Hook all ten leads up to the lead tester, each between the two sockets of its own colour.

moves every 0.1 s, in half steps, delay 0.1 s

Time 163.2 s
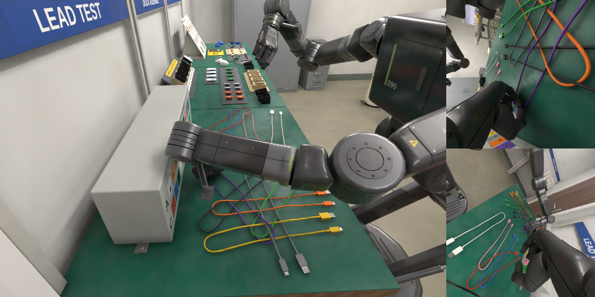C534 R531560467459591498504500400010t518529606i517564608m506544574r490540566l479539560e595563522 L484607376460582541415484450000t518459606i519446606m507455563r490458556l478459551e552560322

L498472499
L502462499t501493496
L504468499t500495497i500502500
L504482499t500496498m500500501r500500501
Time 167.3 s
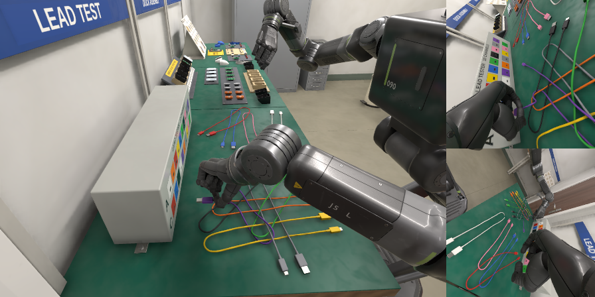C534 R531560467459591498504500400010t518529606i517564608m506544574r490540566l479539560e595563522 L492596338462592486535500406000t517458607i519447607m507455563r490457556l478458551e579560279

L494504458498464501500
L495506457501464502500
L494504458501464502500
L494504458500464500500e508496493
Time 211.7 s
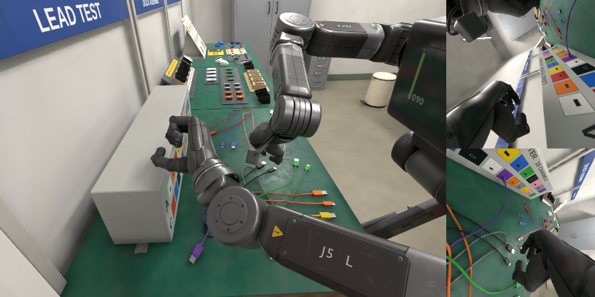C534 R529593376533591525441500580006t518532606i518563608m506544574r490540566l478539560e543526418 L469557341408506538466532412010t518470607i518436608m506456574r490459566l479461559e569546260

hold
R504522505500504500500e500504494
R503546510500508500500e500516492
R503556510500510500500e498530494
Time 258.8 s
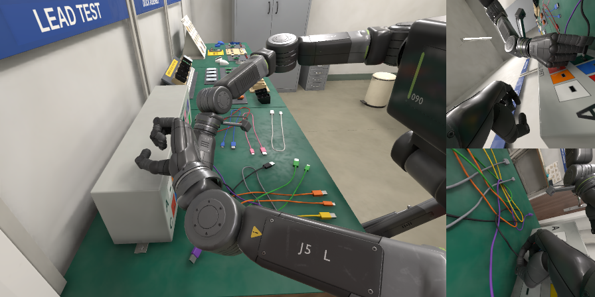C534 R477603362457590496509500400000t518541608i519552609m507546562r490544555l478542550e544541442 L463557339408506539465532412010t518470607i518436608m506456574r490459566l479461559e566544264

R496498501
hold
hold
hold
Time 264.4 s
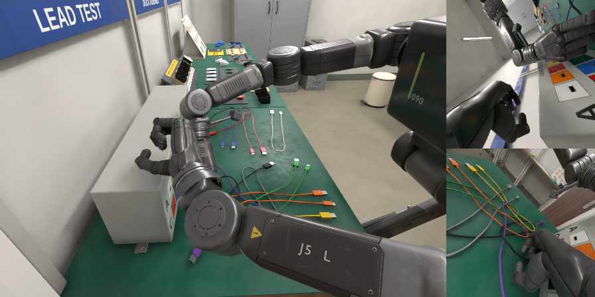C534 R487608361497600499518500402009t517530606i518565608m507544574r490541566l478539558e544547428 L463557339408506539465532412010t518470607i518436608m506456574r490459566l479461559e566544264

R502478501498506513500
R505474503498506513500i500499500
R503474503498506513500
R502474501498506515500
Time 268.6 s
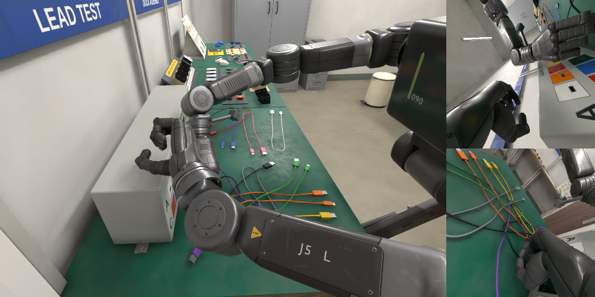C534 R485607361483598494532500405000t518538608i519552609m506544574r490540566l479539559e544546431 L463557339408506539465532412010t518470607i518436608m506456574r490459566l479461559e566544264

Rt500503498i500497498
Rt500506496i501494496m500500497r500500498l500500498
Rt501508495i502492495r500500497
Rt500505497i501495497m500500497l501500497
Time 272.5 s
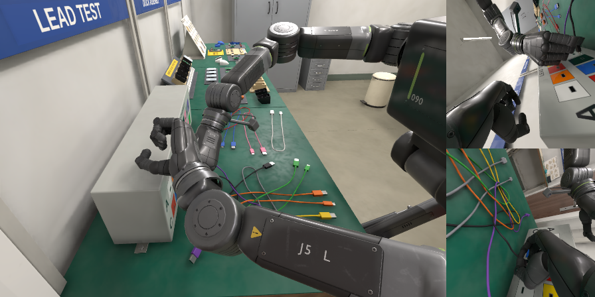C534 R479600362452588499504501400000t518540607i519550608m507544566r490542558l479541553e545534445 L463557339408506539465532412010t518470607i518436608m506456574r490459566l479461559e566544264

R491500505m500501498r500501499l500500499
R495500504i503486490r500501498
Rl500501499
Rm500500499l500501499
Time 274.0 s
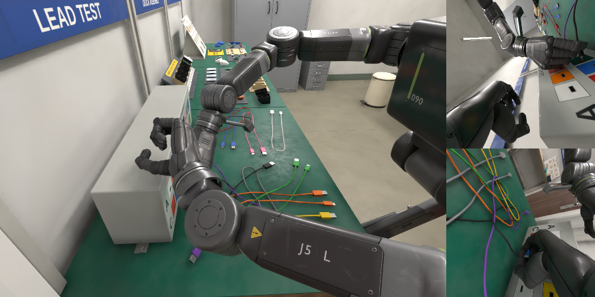C534 R476601361452588499504501400000t518541607i520550607m507545563r490543556l478542551e544537443 L463557339408506539465532412010t518470607i518436608m506456574r490459566l479461559e566544264

hold
Rt502518487i504483487
Rt503521484i505481484
Rt503524482i505479482
Rt504526479i506477479
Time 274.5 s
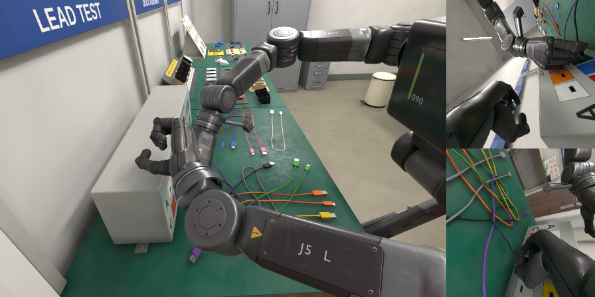C534 R476601361452588499504501400000t519541606i519550607m507545563r490543556l478542551e544537443 L463557339408506539465532412010t518470607i518436608m506456574r490459566l479461559e566544264

Rt505528476i507475476
Rt505529475i507474475
R499498502499500502500t505528475
R496498501498500509500i507473474
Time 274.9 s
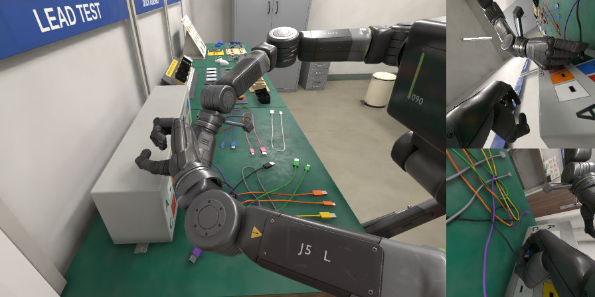C534 R476601361452588499504501400000t518541606i519551607m507545563r490543556l478542551e544537443 L463557339408506539465532412010t518470607i518436608m506456574r490459566l479461559e566544264

R496498501500500513500t505529473
R494496500500500515500
R491494498500500513500
R489494499
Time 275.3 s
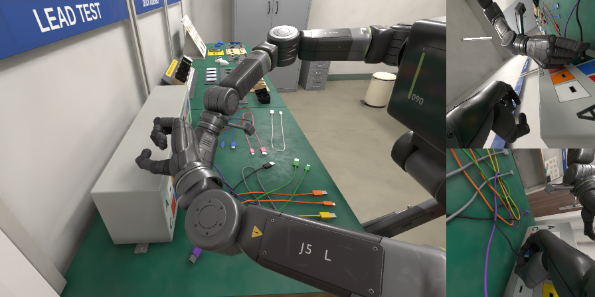C534 R476601361447585498504501400000t518541607i519551608m507545563r490543556l478542551e544536444 L463557339408506539465532412010t518470607i518436608m506456574r490459566l479461559e566544264

R485492498
R483492499
R479492500
R484494501
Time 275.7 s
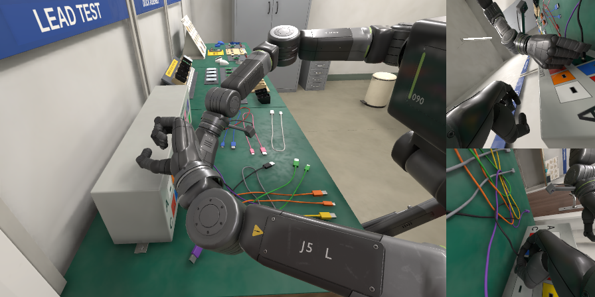C534 R475601361444583498504500400000t519542606i519551607m507545563r490543556l478542551e544536444 L463557339408506539465532412010t518470607i518436608m506456574r490459566l479461559e566544264

R484494503t505528474
R483494505
R483492505
R484490503
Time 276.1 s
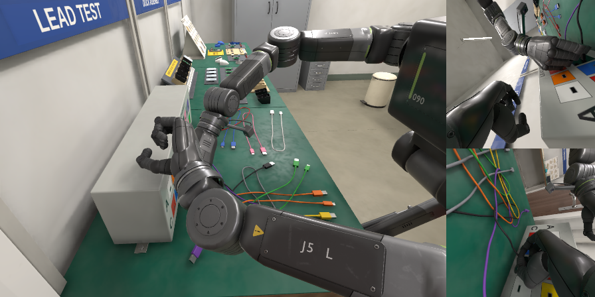C534 R474601361445583498504501400000t519542606i519551607m507545563r490543556l478542551e544537443 L463557339408506539465532412010t518470607i518436608m506456574r490459566l479461559e566544264

hold
R484494501
hold
hold
hold
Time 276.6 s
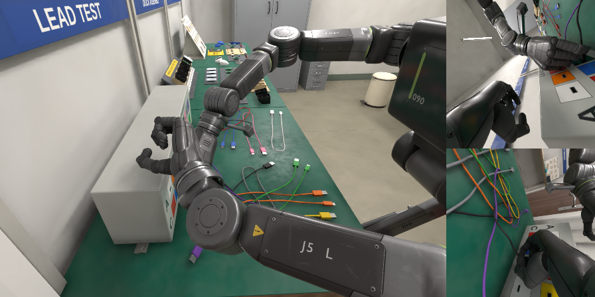C534 R474600361445583498504501400000t519542606i519551607m507545563r490543556l478542551e544537443 L463557339408506539465532412010t518470607i518436608m506456574r490459566l479461559e566544264

R494496500t504526478i506475478 L501502483503498495500
R502496499t501514490i503488490m500499504r499500503l500499501e500488500 L506506465506496492500
R504498499t499497500i499504499m500500506r500497506l500499504e500488500 L510508451507496489500
R504496501t499491501i499511501m499499510r500498505l501498505 L513506452507496489500
R508486500t499491501i498511501l500499504 L513502461505498490500
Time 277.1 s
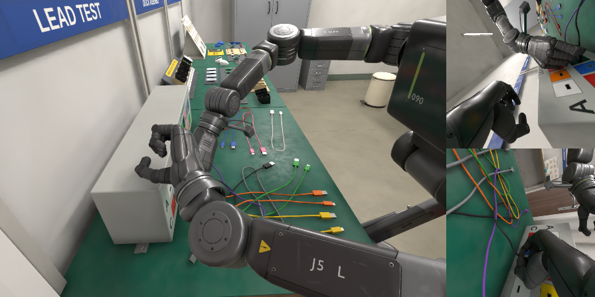C534 R475600361444583498504501400000t518540606i519553607m507544567r490542559l478541553e544535443 L464558333408509537468536412010t518470607i518436608m506456574r490459566l479461559e568544261

R515472502t499491501r500500502l500499503 L510500472504498493500
R527464506499494498500t500497500i500502500r500500502l500500502 L506498486503498495500
R541466517499488498500r500500502l500500502
R547476546499482498500t500502500i500499500r500500502 L502498501500500500500
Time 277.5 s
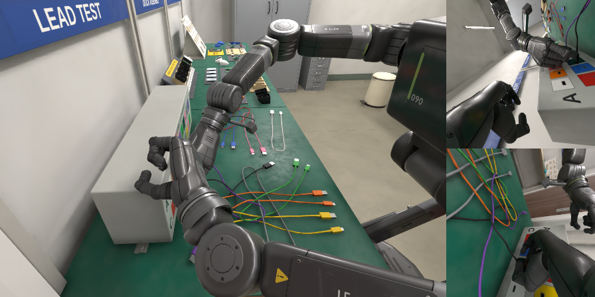C534 R477597361444583497505500400008t517530607i518563608m506543574r490541563l478540557e545532446 L465559327408513536472541413010t518470607i518436608m506456574r490459566l479461559e571544258

R549488579501476498500r500500502e530514587
R548496604503472495500l501500501e540526599
R549498613503470495500r500500501e549532598
R549500615501470496500e553534593
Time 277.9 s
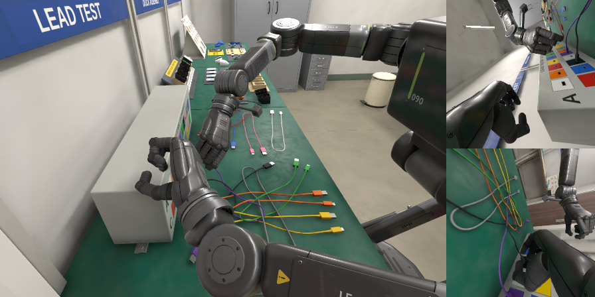C534 R486593373446584490520501402006t517532607i518562608m506543574r490541565l478540559e550533461 L466559327408513536472541413010t518470607i518436608m506456574r490459566l479461559e572544258

R549498613501470496500l500499501e557528583
R549500613503472495500e558522574
R549500613503472495500e555516563
R547500613503470495500e552510555
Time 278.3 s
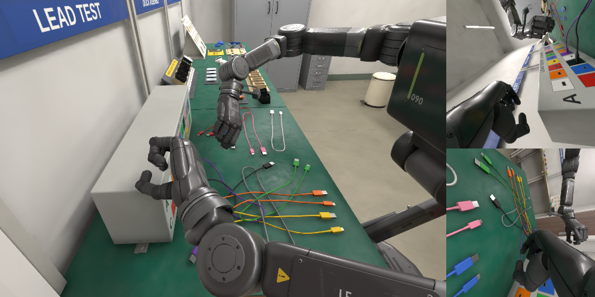C534 R496593395451585481539501408006t517532607i518562608m506543574r490540566l479539560e561538479 L466559327408513536472541413010t518470607i518436608m506456574r490459566l479461559e572544258

R549498613503470495500e553506551
R548500611503470495500e549502544
R549500613503470495500e547500538
R546500611503470495500e543498533
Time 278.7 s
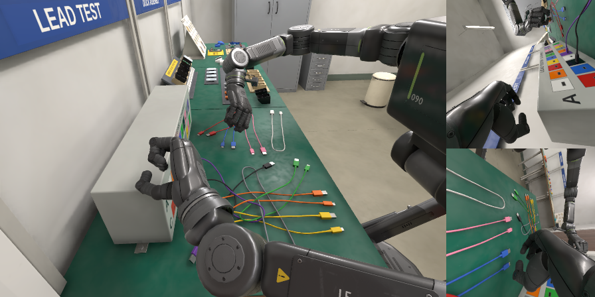C534 R505594417458587473557502418006t517532607i518562608m506543574r490540566l479539560e572540490 L465559327408513536472541413010t518470607i518436608m506456574r490459566l479461559e571544258

R547500613503472495500e542500529
R547500613503470495500e537498524
R544498604503468495500e528494517
R525500568503466495500
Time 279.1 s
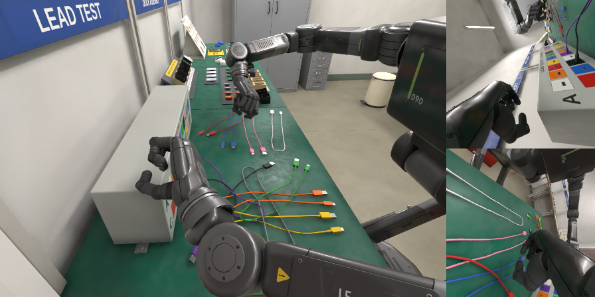C534 R514593439466588466572501430006t517532607i518562608m506543574r490540566l479539560e581539496 L465559327408513536472541413010t518470607i518436608m506456574r490459566l479461559e571544258

R499498523505464494500
R467500466505464496500
R446500424506466498500
R436498400506468498500e393502403
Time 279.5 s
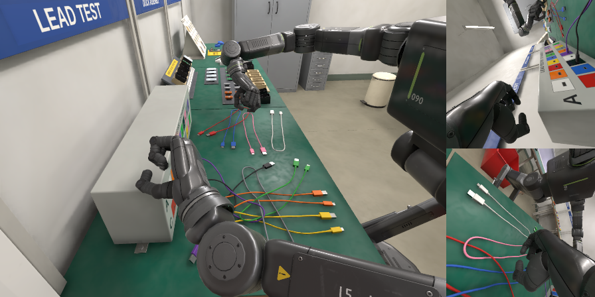C534 R515594446477589461586500449006t517532607i518562608m506543574r490540566l479539560e576539492 L466559327408513536472541413010t518470607i518436608m506456574r490459566l479461559e571544258

R435496396506470498500e397498389
R440496405504474499500e413498386
R450498417504478499500e428502386
R461498434502482501500e445500402
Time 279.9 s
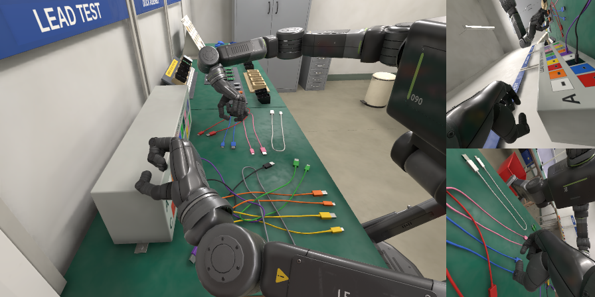C534 R503594426487591460595500468006t517532607i518562608m506543574r490540566l479539560e556540472 L465559327408513536472541413010t518470607i518436608m506456574r490459566l479461559e571544258

R473498454502486501500
R487498479
hold
R502498501
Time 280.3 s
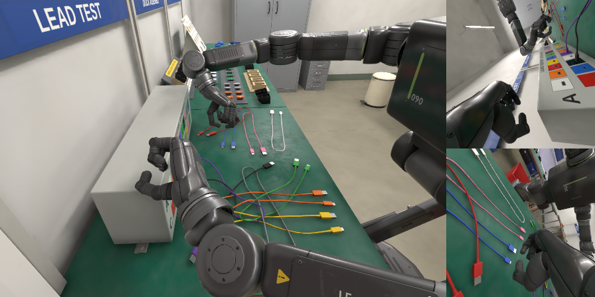C534 R497594416491591461598500478006t517532607i518562608m506543574r490540566l479539560e548540456 L465559327408513536472541413010t518470607i518436608m506456574r490459566l479461559e572544258

hold
hold
hold
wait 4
R502512501500496506500
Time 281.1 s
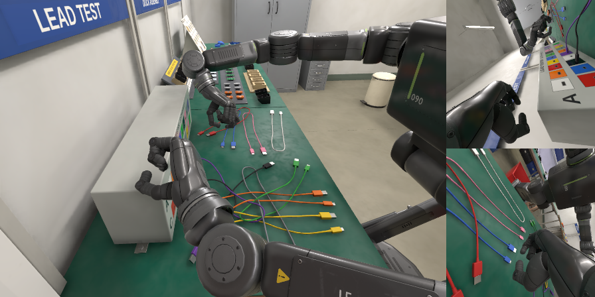C534 R496594416491591461598500478006t517532607i518562608m506543574r490540566l479539560e548540457 L465559327408513536472541413010t518470607i518436608m506456574r490459566l479461559e572544258

R504528501501490510500 L502498499
R506540500502486514500
R506542500503486516500
R504538501502490514500
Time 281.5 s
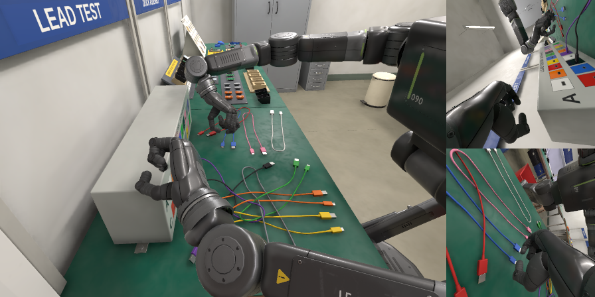C534 R497600416487591461599507485006t517532607i518562608m506543574r490540566l479539560e549541458 L465559327408513536472541413010t518470607i518436608m506456574r490459566l479461559e572544258

R504530501501492510500
R502522501500496506500
R502518501501498504500
R502516501
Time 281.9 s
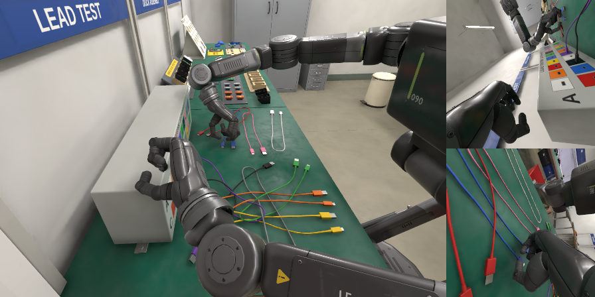C534 R497606416483590461598514489006t517532607i518562608m506543574r490540566l479539560e550544460 L465559327408513536472541413010t518470607i518436608m506456574r490459566l479461559e572544258

R502514499
R502512499
Ri500500501
hold
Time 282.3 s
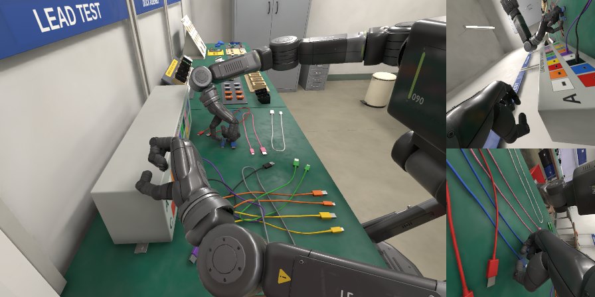C534 R497607416483590461599514490005t517532607i518561607m506543574r490540566l479539560e550545459 L466559327408513536472541413010t518470607i518436608m506456574r490459566l479461559e571544258

hold
hold
L502496501
Ri499501503
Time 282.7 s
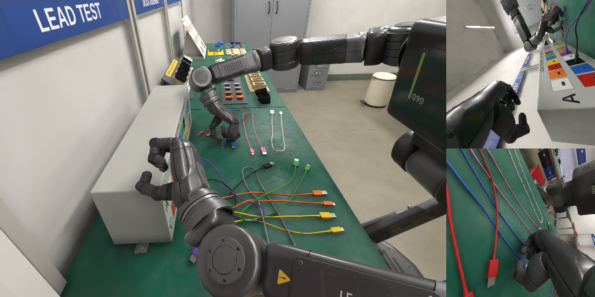C534 R497607416484591461599513490005t517532607i518561607m506543574r490540566l479539560e550545459 L466559327408513536472541413010t518470607i518436608m506456574r490459566l479461559e571544258

Rt500505500i500497502
hold
R499510498i500496501
Ri500496501
Ri500496501
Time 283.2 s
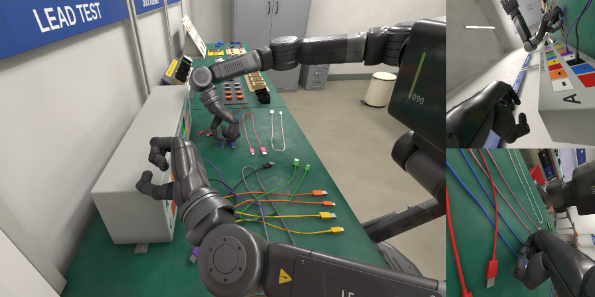C534 R498607416484591461599513490000t517537607i518560607m506543574r490540566l479539560e550545459 L466559326408513536472541413010t518470607i518436608m506456574r490459566l479461559e571544258

Rt500501500i500496501
Rt500502500i500495501
Rt500502500
Rt500504500i500495500
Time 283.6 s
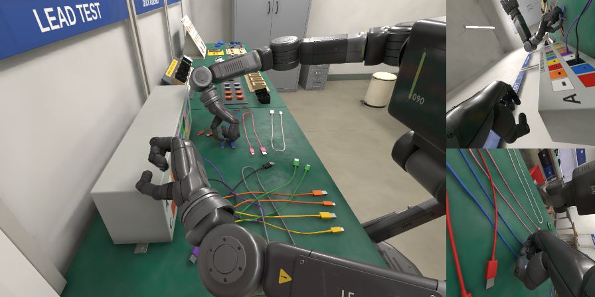C534 R498607416484591461599513490000t517538607i518558608m506543574r490540566l479539560e550545459 L466559327408513536472541413010t518470607i518436608m506456574r490459566l479461559e571544258

Rt500504500
Rt500504500i500495500
Rt500504500
Rt500504500
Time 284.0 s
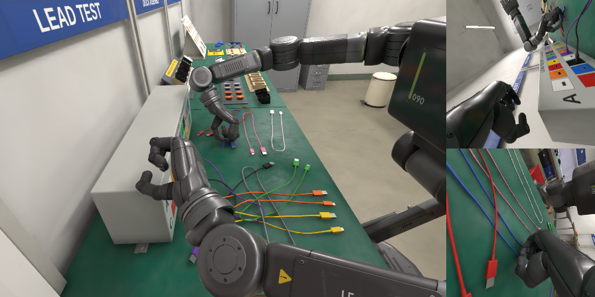C534 R498607416484591461599513490000t517542607i519555608m506543574r490540566l479539560e550545459 L466559326408513536472541413010t518470607i518436608m506456574r490459566l479461559e571544258

Rt500502499i500499500
Rt501503497i501496498l500500499
Rt501506496i501493497m500500497r500500497l501500497
Rt502508495i502491496
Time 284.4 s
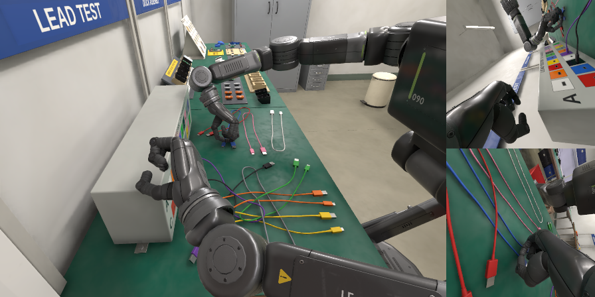C534 R497607416483591461599514490000t517543607i519555608m506543574r490540566l478539560e550545459 L466559326408513536472541413010t518470607i518436608m506456574r490459566l479461559e571544258

Rm500500497r500500497l501501497
Rm500500497r500500497l501500497
R498510501t501508495m500500497l500500498
R498510501m500500497r500500497l500500498
